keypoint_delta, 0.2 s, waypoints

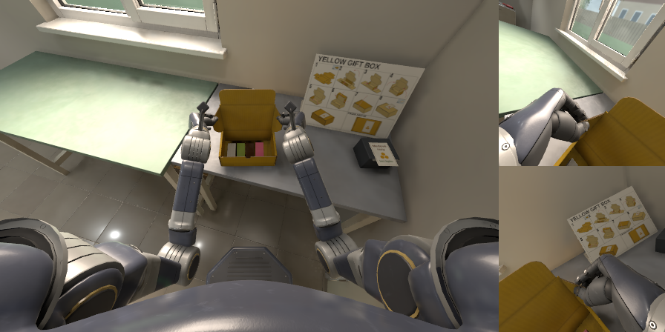R 120 464 503, -48 50 71, 83 -1 56, 0, tips 17 40 124, 24 52 126, 5 52 124, -12 52 121, -28 49 110. L -135 462 500, 47 50 73, 84 0 -54, 0, tips 15 -38 124, 19 -50 125, 4 -51 124, -12 -50 122, -28 -49 109. Base. Head 0 58. Camera 645, 0 85 53, 100 0 0

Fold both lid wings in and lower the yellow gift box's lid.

R467505484518499513520499510t502531485i496481491m500493497r500498499 L534505485479501514476501509t503471485i501517492m501507497r501506497l500499500 B500500500
